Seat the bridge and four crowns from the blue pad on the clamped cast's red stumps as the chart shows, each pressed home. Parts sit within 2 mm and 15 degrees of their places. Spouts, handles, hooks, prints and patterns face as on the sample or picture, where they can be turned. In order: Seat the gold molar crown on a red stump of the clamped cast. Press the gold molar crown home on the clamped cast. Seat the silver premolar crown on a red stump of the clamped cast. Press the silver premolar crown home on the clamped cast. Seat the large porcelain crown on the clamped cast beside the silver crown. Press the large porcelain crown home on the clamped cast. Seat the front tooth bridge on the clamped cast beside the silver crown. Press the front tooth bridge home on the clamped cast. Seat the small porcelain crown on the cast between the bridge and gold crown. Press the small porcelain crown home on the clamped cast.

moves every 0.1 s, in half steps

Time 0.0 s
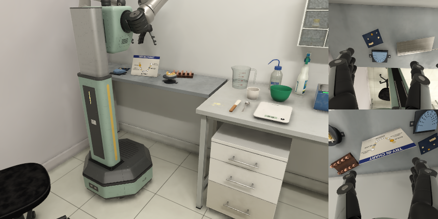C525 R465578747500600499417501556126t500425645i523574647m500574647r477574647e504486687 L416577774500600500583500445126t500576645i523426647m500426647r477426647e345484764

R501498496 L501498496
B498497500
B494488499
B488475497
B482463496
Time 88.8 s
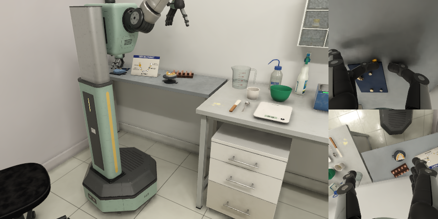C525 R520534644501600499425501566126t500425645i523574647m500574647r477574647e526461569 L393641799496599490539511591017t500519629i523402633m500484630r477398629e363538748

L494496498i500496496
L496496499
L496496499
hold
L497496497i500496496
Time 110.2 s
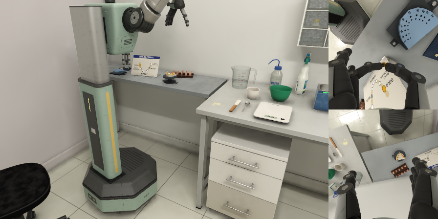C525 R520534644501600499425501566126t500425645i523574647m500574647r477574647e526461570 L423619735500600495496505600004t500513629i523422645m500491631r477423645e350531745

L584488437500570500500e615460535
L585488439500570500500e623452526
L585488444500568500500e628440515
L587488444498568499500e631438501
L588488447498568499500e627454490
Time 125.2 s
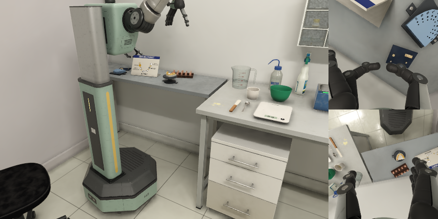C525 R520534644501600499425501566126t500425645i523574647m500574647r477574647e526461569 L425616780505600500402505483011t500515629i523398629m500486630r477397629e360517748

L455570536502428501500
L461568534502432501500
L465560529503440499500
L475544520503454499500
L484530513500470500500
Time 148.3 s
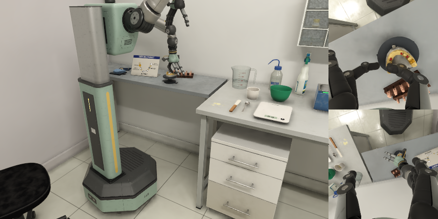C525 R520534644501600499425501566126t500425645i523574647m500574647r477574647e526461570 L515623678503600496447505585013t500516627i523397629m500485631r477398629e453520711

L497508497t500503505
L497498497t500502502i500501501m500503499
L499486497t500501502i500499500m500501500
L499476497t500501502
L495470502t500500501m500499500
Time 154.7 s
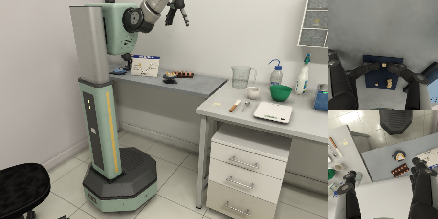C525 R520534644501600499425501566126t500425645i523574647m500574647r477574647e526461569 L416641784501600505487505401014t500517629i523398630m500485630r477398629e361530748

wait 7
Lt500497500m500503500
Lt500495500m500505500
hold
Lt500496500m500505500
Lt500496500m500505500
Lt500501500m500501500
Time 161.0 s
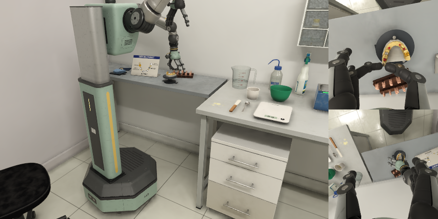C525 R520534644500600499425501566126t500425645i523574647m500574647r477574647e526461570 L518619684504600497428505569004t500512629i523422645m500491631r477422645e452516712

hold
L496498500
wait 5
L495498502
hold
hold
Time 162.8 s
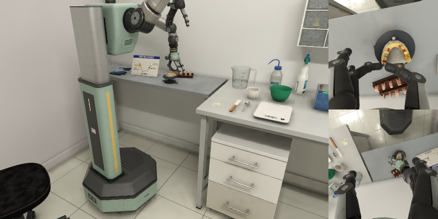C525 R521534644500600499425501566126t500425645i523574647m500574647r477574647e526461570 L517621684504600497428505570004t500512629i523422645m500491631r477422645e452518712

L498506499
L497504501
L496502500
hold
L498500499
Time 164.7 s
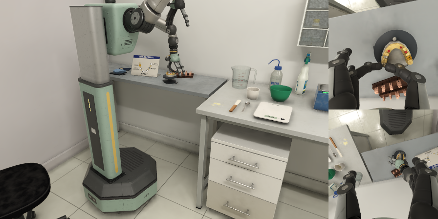C525 R520534644500600499425501566126t500425645i523574647m500574647r477574647e526461570 L517623684504600497428505570004t500512629i523422645m500491631r477422645e452519712

hold
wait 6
L496500500
L496496500
L496490500
L496484500
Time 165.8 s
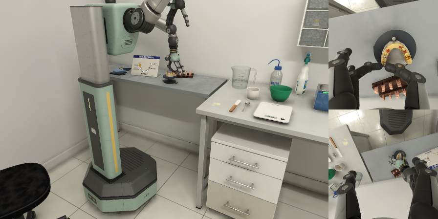C525 R521534644500600499425501566126t500425645i523574647m500574647r477574647e526461570 L517622684504600497428505570004t500512629i523422645m500491631r477422645e452519713

L498482499503500503500
L498484499506500507500
L499490497
hold
L497498501502500501500
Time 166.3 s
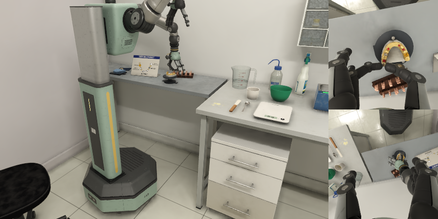C525 R521534644500600499425501566126t500425645i523574647m500574647r477574647e526461569 L517620684500600499428501570004t500512629i523422645m500491631r477422645e454517710

hold
hold
L496498499500524500500e503488493
L496498499500550500500
L498498499500576500500
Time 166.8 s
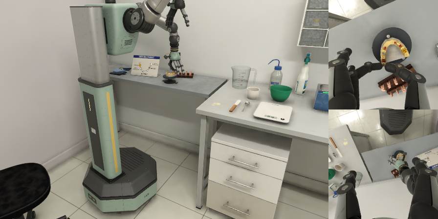C525 R520534644500600499425501566126t500425645i523574647m500574647r477574647e526461570 L517620684500600500442500581004t500512629i523422645m500491631r477422645e454514708

L498498499498594499500
L497498501498600499500e504486491
L496498500500602500500e500500500
L497498501500602500500e499504502
L497498501500604500500e501500498
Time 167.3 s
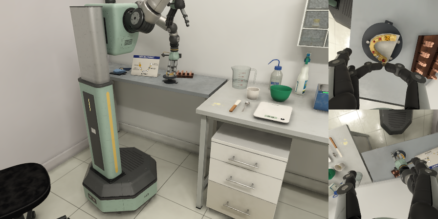C525 R520534644500600499425501566126t500425645i523574647m500574647r477574647e526461570 L517620684500600500538500592004t500512629i523422645m500491631r477422645e455512707

L498498499501606498500e501498498
L497498497500606500500e499504502
L498498499500602500500e501500498
L497498501500604500500e501500498
L497498501500604500500e500502500
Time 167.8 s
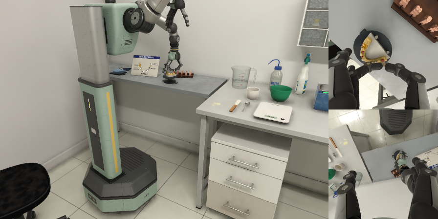C525 R520534644500600499425501566126t500425645i523574647m500574647r477574647e526461570 L517620684500600500598500520004t500512629i523422645m500491631r477422645e455511707

L498500499500604500500e499506502
L498498499500604500500e500502500
L496498499500602500500e500500500
L496498500500584500500
L497500501500564500500e503508497
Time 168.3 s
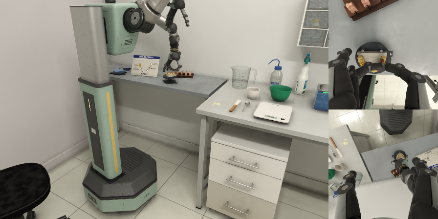C525 R520534644501600499425501566126t500425645i523574647m500574647r477574647e526461570 L517620684500600500579500438004t500512629i523422645m500491631r477422645e455511706

L498498499503534503500e507516492
L498498499506512507500
L498498499506502507500
hold
L496498499
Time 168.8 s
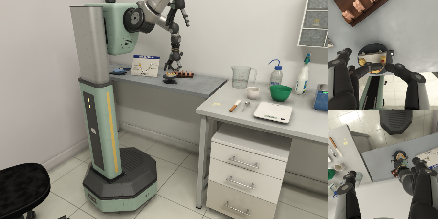C525 R521534644500600499425501566126t500425645i523574647m500574647r477574647e526461570 L517620684496600504572505431004t500512629i523422645m500491631r477422645e457513703

hold
hold
hold
hold
L494502500500502500500
L491504501
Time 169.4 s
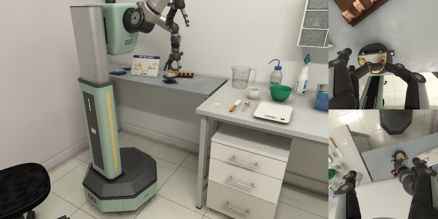C525 R521534644500600499425501566126t500425645i523574647m500574647r477574647e526461570 L517620684496600504571505430004t500512629i523422645m500491631r477422645e457513703

L493506501
L496506500
L496506499
L498504499
L498502499
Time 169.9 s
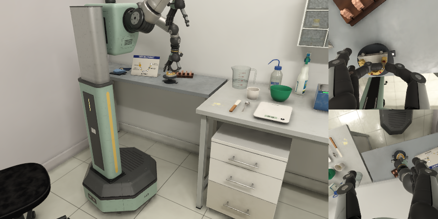C525 R520534644500600499425501566126t500425645i523574647m500574647r477574647e526461570 L516622684496600504571505430004t500512629i523422645m500491631r477422645e457514703

L496502499
hold
hold
hold
hold
L497498501
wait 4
L497500501
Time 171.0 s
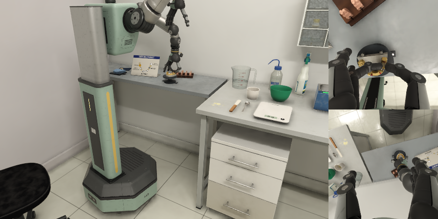C525 R520534644500600499425501566126t500425645i523574647m500574647r477574647e526461570 L516622684496600504571505430004t500512629i523422645m500491631r477422645e457514703

hold
L498502499e502514501
L498504499501502498500e501518503
Le498514506
L497502501
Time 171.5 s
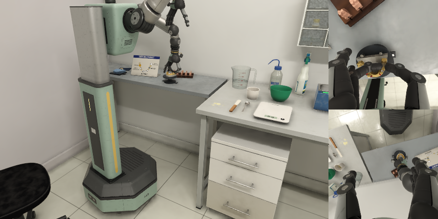C525 R520535644500600499425501566126t500425645i523574647m500574647r477574647e526461570 L516624684497600504571505429004t500512629i523422645m500491631r477422645e457516704

Le500514504
hold
hold
hold
hold
hold
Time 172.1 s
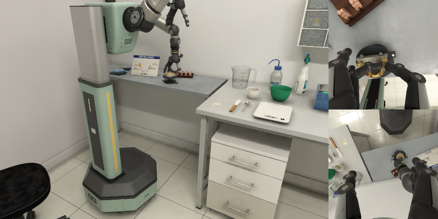C525 R520534644500600499425501566126t500425645i523574647m500574647r477574647e527460570 L516624684497600504571505429004t500512629i523422645m500491631r477422645e457518705

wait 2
Lt500496498m500507496
Lt500499500m500501500
Lt500501500m500499500
hold
Lt500502500m500498500
L496500499t500502500m500498500
Lt500505500i500494497m500494500r500494497
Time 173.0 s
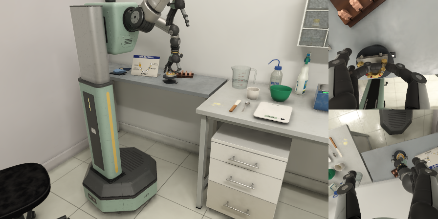C525 R521534644500600499425501566126t500425645i523574647m500574647r477574647e527460570 L517624685497600504571505429007t500514629i523422645m500489631r477422645e457518705

L496498499t500504500i500487493r500486492
Lt500502500i500486492r500486492
Li500487491r500487491
Li500489492r500488492
Lr500491493
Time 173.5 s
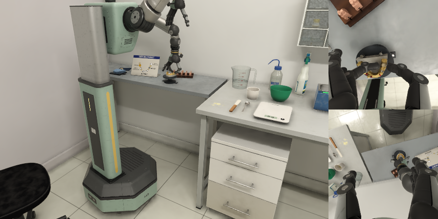C525 R520534644500600499425501566126t500425645i523574647m500574647r477574647e527460570 L517624684497600504571505429015t500517629i523405635m500484631r477405635e457518705

Lr500493495
Li500496497
L496496499r500496496
L498492499i500497498
L497490501
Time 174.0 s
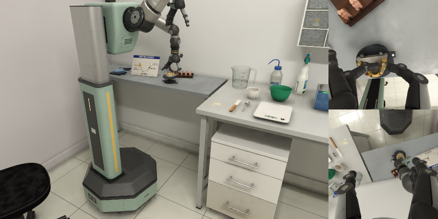C525 R520534644500600499425501566126t500425645i523574647m500574647r477574647e527460570 L517623684497600504571505429015t500517629i523398630m500484631r477400632e457518705

L497488501r500498498
L495486502
L490488504
L486494509
L485498511
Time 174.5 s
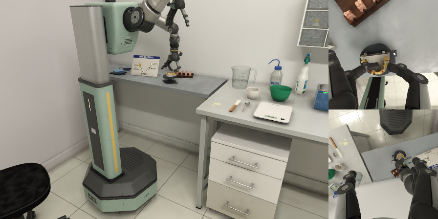C525 R520534644500600499425501566126t500425645i523574647m500574647r477574647e527460570 L515621686497600504571505430015t500517629i523397629m500484631r477401632e455516707

L490502509
L491504505r500497498
L495504502
L496506499r500496496
L496508499r500498498
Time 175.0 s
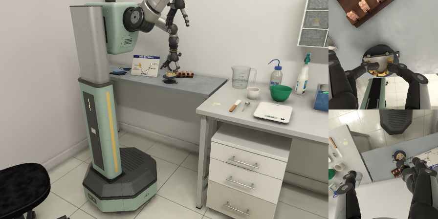C525 R520534644500600499425501566126t500425645i523574647m500574647r477574647e527460570 L514622687497600504571505429015t500517629i523397629m500484631r477399631e454516709

L496506499
L497506501
L497508501
L495510502t500501501
L495512502t500502502
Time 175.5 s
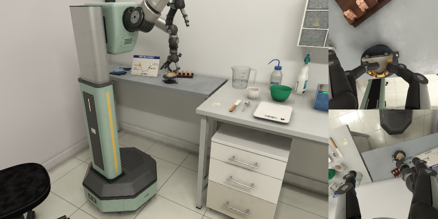C525 R520534644501600499425501566126t500425645i523574647m500574647r477574647e527460570 L514623687497600504571504429013t500516627i523397629m500484631r477398629e455517708

L495512502
Lt500503504
Lt500504505
hold
Lt500505506
hold
Lt500506507
L494504504t500511507m500496500
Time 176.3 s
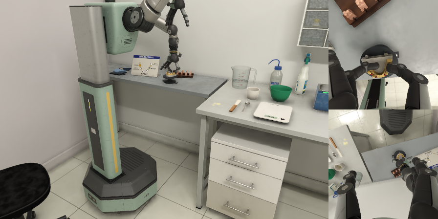C525 R520534644501600499425501566126t500425645i523574647m500574647r477574647e527460570 L514623687498600503571504429014t500516627i523397629m500484631r477398629e455517709

L494492504t500516507m500493500
L495480502t500521505m500490499
L496474499t500520503
L485470505500498500500t500509500m500495500
L465470518500494500500t500498497
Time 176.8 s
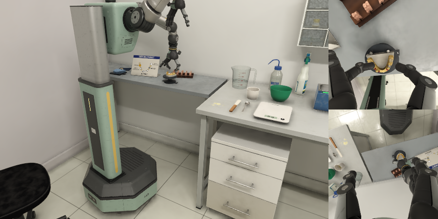C525 R521534644500600499425501566126t500425645i523574647m500574647r477574647e526460570 L512618688497600504571505430044t500536632i523397629m500474631r477398629e453514710

L442466533500476500500t500493497
L422462544500452500500m500499500
L412462553500434500500e431472569
L407466553499428502500e424468566
L408468552499428502500e416476565
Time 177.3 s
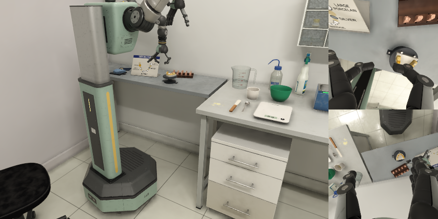C525 R520534644500600499425501566126t500425645i523574647m500574647r477574647e527460570 L491609701496600501596505474038t500529629i523397629m500473631r477398629e436507728

L407472553499428502500e412478559
L407476555499428502500e409472550
L406480553499430502500e403484547
L405484554500428500500e395500546
L404486556500426500500e391504540
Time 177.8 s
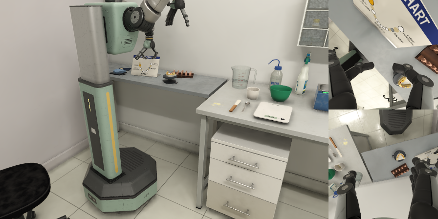C525 R520534644500600499425501566126t500425645i523574647m500574647r477574647e527461569 L466603716496600498592504540038t500529629i523397629m500473631r477398629e410502742

L403488554499428502500
L403490554499430502500
L404494552499430502500e390494510
L404496552499428502500e390490501
L406498551502430501500e391508497
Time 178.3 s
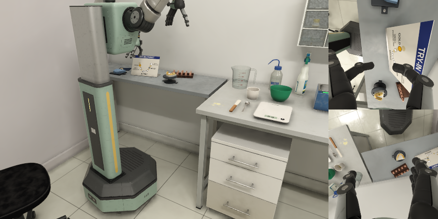C525 R520534644500600499425501566126t500425645i523574647m500574647r477574647e527461569 L441601731498600495546505588038t500529629i523397629m500473631r477398629e378502747

L406502551502430501500e391522493
L406508553499430502500
L409512554499430502500
L409516556501428503500
L412520557502430501500
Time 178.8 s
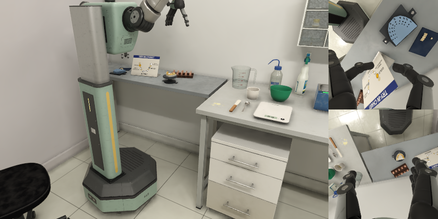C525 R520534644501600499425501566126t500425645i523574647m500574647r477574647e527460569 L416605746501600494481506598038t500529629i523397629m500473631r477398629e348510743

L419528562502430501500
L427536563501430503500
L436546569501428503500
L450556571500430500500
L467566573502430501500
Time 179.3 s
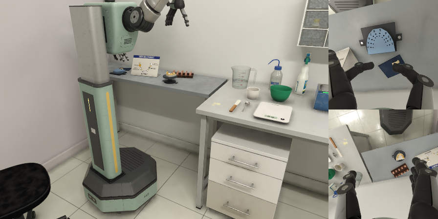C525 R520534644501600499425501566126t500425645i523574647m500574647r477574647e527460570 L399618765505600495424506565038t500529629i523397629m500473631r477398629e334519737

L486572572502430501500
L502570565502434501500
L509564558502440501500
L513548542502454501500
L514530525503470499500
